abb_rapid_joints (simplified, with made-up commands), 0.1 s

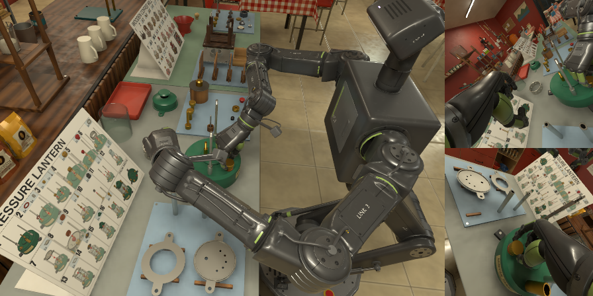R joints 81 22 -87 118 49 -75 63, 411 49 89, 2 1 -100, 81 59 2, 11, tips 0 29 123, 27 64 125, 7 45 70, -10 41 62, -21 40 56. L joints 92 53 -79 80 129 -59 -47, 563 192 245, 14 -35 -93, -37 85 -37, 28, tips 16 -17 107, 16 -76 108, 6 -44 74, -10 -40 66, -21 -39 59. Torso joints 344. Base. Camera 409 705 808, 3 -71 -71, -99 -9 5
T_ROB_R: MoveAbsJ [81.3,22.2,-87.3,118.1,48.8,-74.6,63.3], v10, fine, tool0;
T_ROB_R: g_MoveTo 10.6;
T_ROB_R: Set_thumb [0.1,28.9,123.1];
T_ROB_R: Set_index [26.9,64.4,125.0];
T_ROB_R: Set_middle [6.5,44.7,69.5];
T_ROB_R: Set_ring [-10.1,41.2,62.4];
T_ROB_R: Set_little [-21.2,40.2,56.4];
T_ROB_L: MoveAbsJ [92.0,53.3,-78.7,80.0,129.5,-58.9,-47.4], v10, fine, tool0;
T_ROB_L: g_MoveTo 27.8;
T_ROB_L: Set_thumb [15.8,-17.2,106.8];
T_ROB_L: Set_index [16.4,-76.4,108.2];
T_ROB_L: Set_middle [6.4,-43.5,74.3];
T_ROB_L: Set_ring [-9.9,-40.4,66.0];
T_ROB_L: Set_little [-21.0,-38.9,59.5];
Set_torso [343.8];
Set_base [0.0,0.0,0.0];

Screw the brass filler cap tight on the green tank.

T_ROB_R: MoveAbsJ [81.4,22.2,-87.3,118.2,48.8,-74.9,63.5], v10, fine, tool0;
T_ROB_R: g_MoveTo 0.0;
T_ROB_R: Set_thumb [16.1,37.5,121.1];
T_ROB_R: Set_index [18.7,56.0,121.5];
T_ROB_R: Set_middle [6.5,44.7,69.6];
T_ROB_R: Set_ring [-10.2,41.2,62.1];
T_ROB_R: Set_little [-21.2,40.3,56.0];
T_ROB_L: MoveAbsJ [92.0,53.4,-78.7,80.1,129.4,-58.8,-47.4], v10, fine, tool0;
T_ROB_L: g_MoveTo 27.9;
T_ROB_L: Set_thumb [15.7,-17.1,106.7];
T_ROB_L: Set_middle [6.5,-43.7,73.8];
T_ROB_L: Set_little [-21.6,-38.8,59.5];
Set_base [0.0,-0.1,0.0];
